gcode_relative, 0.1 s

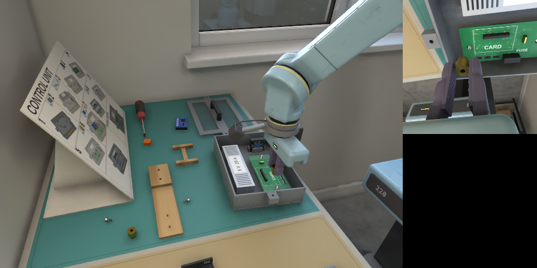R 462 -105 96, 0 1 -100, 1 -100 -1, 16. Base. Camera 738 308 495, -21 -80 -57, -97 25 1

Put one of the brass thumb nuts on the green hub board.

G91 G1 X-5.1 Y-1.1 Z-9.3 A0.0 B0.0 C0.0 S0.0
